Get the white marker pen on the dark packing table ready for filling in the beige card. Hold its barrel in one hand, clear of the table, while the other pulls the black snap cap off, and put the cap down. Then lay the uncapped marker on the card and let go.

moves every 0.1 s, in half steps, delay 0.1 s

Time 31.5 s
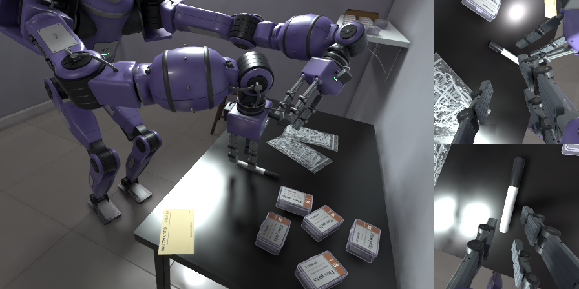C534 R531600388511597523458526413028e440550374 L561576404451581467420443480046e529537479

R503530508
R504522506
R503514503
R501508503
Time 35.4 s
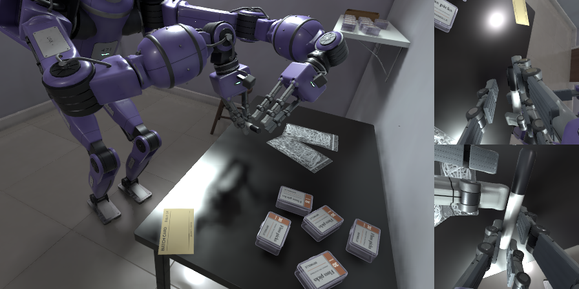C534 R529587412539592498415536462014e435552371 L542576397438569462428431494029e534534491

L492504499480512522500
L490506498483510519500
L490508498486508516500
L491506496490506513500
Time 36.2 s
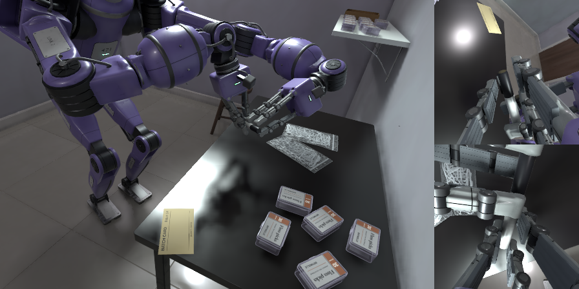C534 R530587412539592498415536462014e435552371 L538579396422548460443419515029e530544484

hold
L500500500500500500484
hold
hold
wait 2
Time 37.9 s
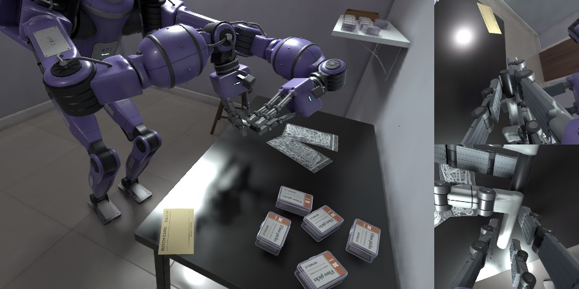C534 R529587412539592498414535462025e435552371 L538579396422548459443419515017e531544484

R499498502498500499500
R497494501491504496500
R497490503485506494500
R494488504483508490500
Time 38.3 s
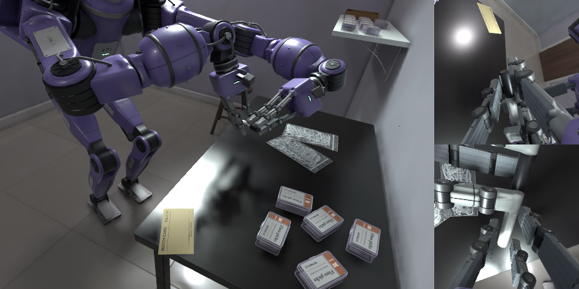C534 R529586412540591495415536462025e436552371 L538579396422548459443419515017e531544484

R494488504483506490500
R497490503487504494500
R497494501493504497500
hold
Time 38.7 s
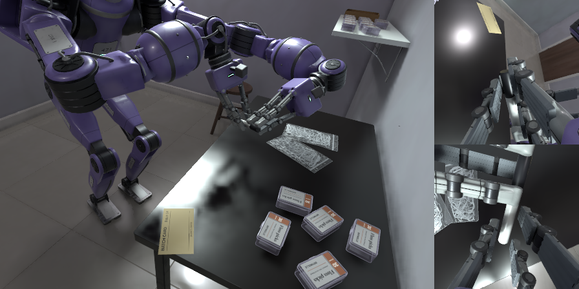C534 R528584413545587482415536462025e437550372 L538579396422548459443419515017e531544484

R500500500
hold
R500500500500500500485
hold
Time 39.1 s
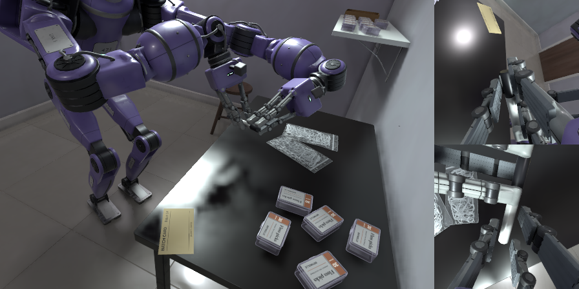C534 R528584412546587480415536462025e437550372 L538579396422548459443419515017e531544484

hold
hold
hold
hold
hold
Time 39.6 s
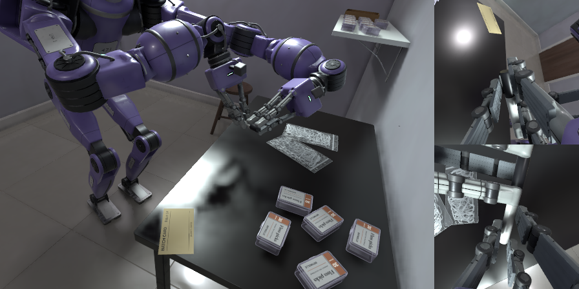C534 R528584412546587480415537462015e437550372 L538579396422548459443419515017e531545484

hold
L500500500500500500492
hold
hold
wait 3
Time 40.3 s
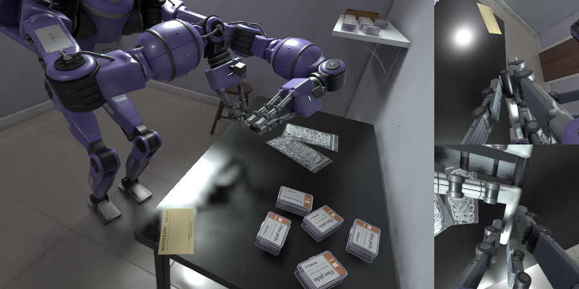C534 R528584412546587480415537462015e437550372 L538579396422548459443419514016e531545484

L501500498
R499502502 L502498495
R500502504 L502496490
R499502508 L503494488
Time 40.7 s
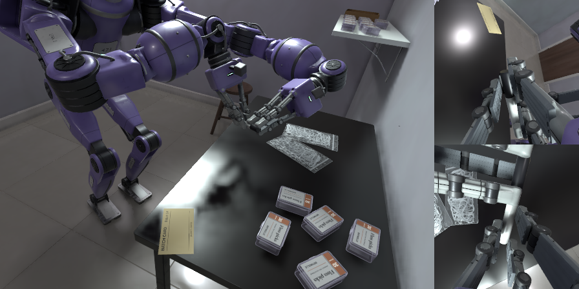C534 R528584412546587480415537462015e437550372 L538579395422548460443419515016e530545483

R495504517 L505492483
R492510527 L505490478
R488516543501496503500 L506490476
R483520558 L507486475
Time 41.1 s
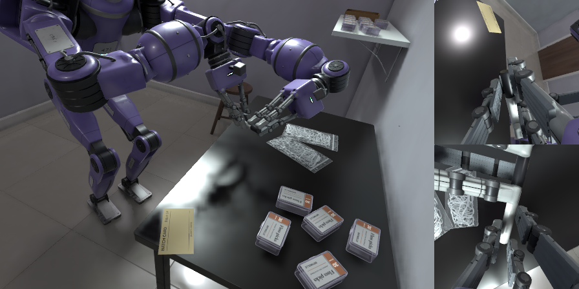C534 R528584413546586479415537463015e437550372 L539578393422548461443419514016e528544479

R488510536 L503496488
R492512529 L502500495
R496508520
hold
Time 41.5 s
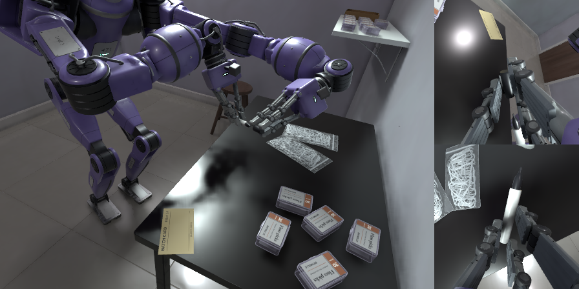C534 R525588423546587480415536462015e440553375 L540577391422548459443419514016e526542473

R499500502
hold
hold
R486502492502500501500 L501502498505500493500
R471504483504502502500 L503506497510498487500
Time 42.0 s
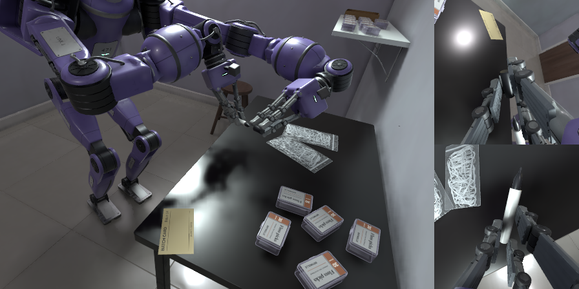C534 R524588422545587481415536462015e439553374 L540577391423550460442420513016e526542474

R455506467507506503500 L504510495515496480500
R447508452508506506500 L508518497519496476500
R445506436510506507500 L510524498522496470500e507470510
R447504428510506507500 L511528496523494468500e506470507
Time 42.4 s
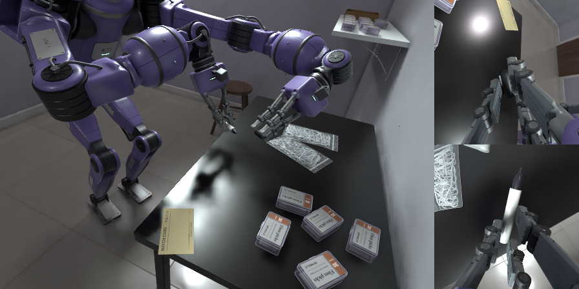C534 R515589414542589484413535467015e431554369 L541580390432565465430429503016e527539475

R453502424508506506500 L512534497522494470500e499476497
R459502420508506506500 L511538496524494471500e496482489
R464502418508506506500 L512542497524494471500
R467504417508506506500 L512540497522496470500
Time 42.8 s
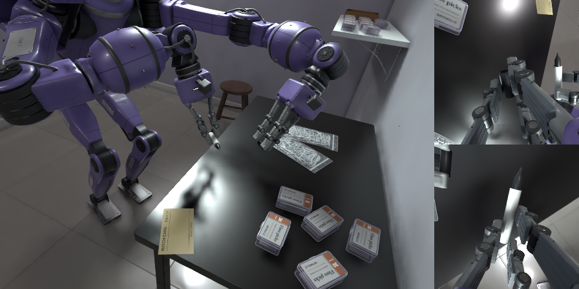C534 R503590394537592489409533474015e410553359 L544589389453586478415450486016e527533474

R471502417507506505500 L512538499521496472500
R472504415507506505500 L509536500519496476500
R475504414508506506500 L505534498516496479500
R475508414508506506500 L505530498513498482500
